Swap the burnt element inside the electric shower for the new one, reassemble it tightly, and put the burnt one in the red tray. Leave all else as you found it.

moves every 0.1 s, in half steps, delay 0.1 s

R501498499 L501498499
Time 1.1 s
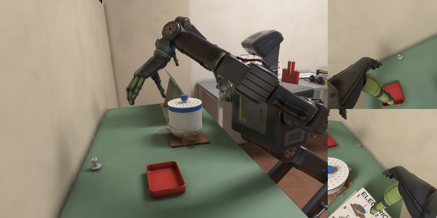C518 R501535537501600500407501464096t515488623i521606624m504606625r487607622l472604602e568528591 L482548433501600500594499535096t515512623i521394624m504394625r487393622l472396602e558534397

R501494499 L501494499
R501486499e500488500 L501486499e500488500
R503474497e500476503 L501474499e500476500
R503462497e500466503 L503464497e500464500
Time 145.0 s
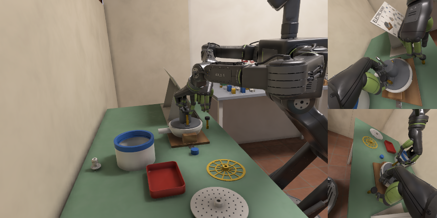C518 R548588512500600500453500412032t515523624i524570625m506571625r490540566l478539560e569526608 L520579481500600506568505427017t515469624i523438625m506436624r490459556l478459551e574527394

L500496503490424495500
L500496500494412497500t503480493i499509497
L500496500500404500500i499511496e457486556
L500496497507398499500
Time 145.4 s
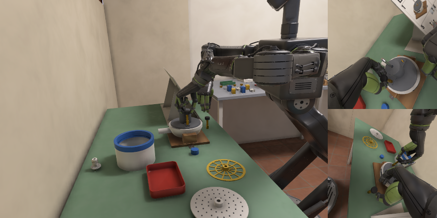C518 R548588512500600500453500412032t515523624i524570625m506571625r490540566l478539560e569526608 L520579481500600500598500479017t515469624i524438625m506436624r490457556l478458551e566523403

L500496497513396496500
L500496494521392494500e465506560
L500498494524394491500
L500498494523396487500e477504546
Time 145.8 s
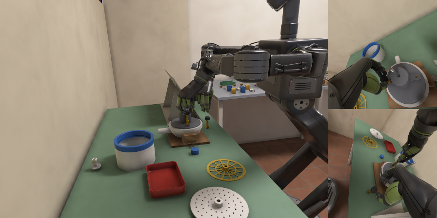C518 R548588512500600500453500412032t515523624i524570625m506571625r490540566l478539560e569526608 L519579481499599512583494555017t515470624i524439625m506437624r490457556l478458551e558525415

L502498496519410485500e484476539
L503496497510448490500
L503496497504484496500
hold
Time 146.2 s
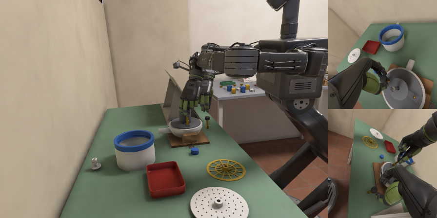C518 R548588512500600500453500412032t515523624i524570625m506571625r490540566l478539560e569526608 L519579481497598521544482588017t514470624i524440625m506437623r490457556l478458551e556522420

hold
L503498500501504501500t502485495i498505498m500503499
L503496500501510501500t500496499i500501500m500501500
L503496497503526506500t500502500i500499500m500499500
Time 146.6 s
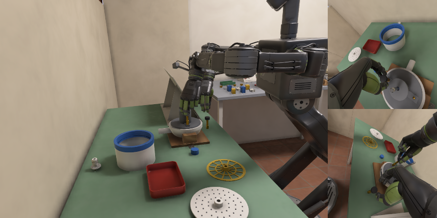C518 R548588512500600500453500412032t515523624i524570625m506571625r490540566l478539560e569526608 L519579481497598522546482587017t515470624i524439625m506437623r490457556l478458551e556522420

L503496497501544510500t500504500i500497500m500497500
L503494500490570512500t500507500i500493500m500493501r500501501l500500501e518490464
L503492503477590513500i500492500m500492501r500502504l500501504
L503492506469600510500t500503500m500497502l501503504e520480468
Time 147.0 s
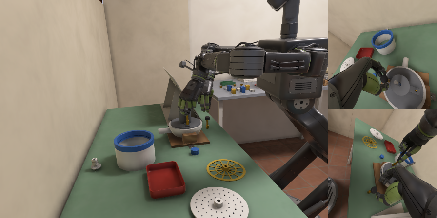C518 R548588512500600500453500412032t515523624i524570625m506571625r490540566l478539560e569526608 L519578480499598518578490561028t515476625i524434625m506432624r490458556l478458551e560520412

L504494507469602507500r500501507l500501504e522482465
L504494504480602505500t500499500m500501501r500501505l500500502e533494450
L503496500493602501500i499500501r500501504l500500502
L503498497501592501500r500500502
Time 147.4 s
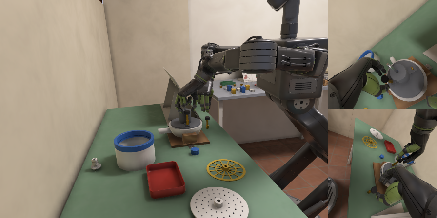C518 R548588512500600500453500412032t515523624i524570625m506571625r490540566l478539560e569526608 L520578481500600499599499489033t515477625i524430625m506430625r490460563l478460556e567519402

L503498497504582502500r500500502l501500502e536506456
L501498499508576503500
L500500497515566505500l500500502
L502502496520558506500
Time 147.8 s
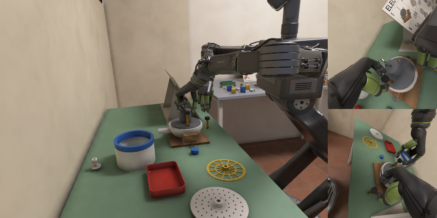C518 R548588511500600500453500412032t515523624i524570625m506571625r490540566l478539560e569526608 L520578481499600503574503433032t515477625i523430626m506430625r490460566l479460558e574522394

L502502493521556508500l500500501
L502502493521558511500l501500501e510562485
L500502494519560515500e507580493
L502504496519564518500e498586507
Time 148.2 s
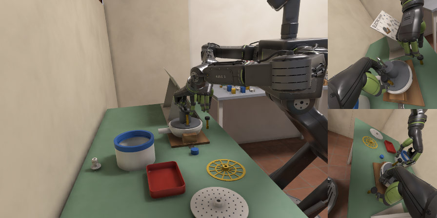C518 R548588511500600500453500412032t515523624i524570625m506571625r490540566l478539560e569527608 L520579480498598519539519410032t515477625i523430626m506430625r490460566l479460559e577534390

L503502497513574520500
L503500500503588524500
L503498503499570520500
L504498504498534510500
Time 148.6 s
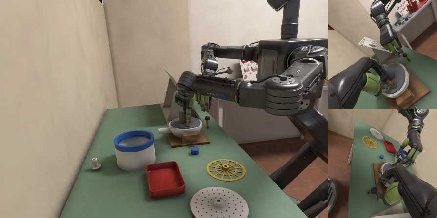C518 R548588511500600500453500412032t515523624i524570625m506571625r490540566l478539560e569526608 L520579480497596529481528406032t515477625i523430626m506430625r490460566l479461559e571544398

hold
hold
hold
hold
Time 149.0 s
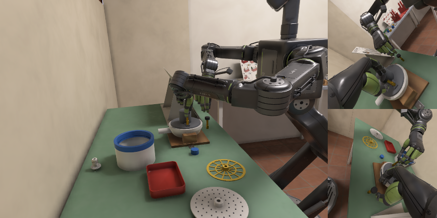C518 R548588511500600500453500412032t515523624i524570625m506571625r490540566l478539560e569526608 L520579480497596529473527408032t515477625i523430626m506430625r490460566l479461559e570544399

L500500503495544513500t500494500i500507500m500505500
L500500503491584525500
L500496506489584524500t500494500i500507500m500505500
L500496506488566517500t500495500i500507500m501500500
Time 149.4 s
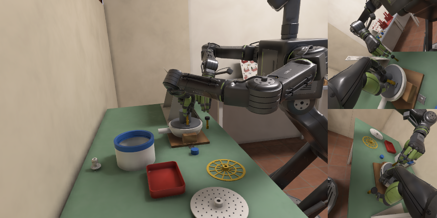C518 R548588511500600500453500412032t515523624i524570625m506571625r490540566l478539560e569526608 L520579480497596527437519424023t515472625i524435626m506434626r490460566l479461559e562543410

L503496503491550511500t500498500i500502500
L503496500494540508500t500492498i499506498m500504499l500500499e479484542
L503498500496528507500t501484495i499509497m499509497r500500497l500500497
L501498501498514504500t501478492i498511496m499511496
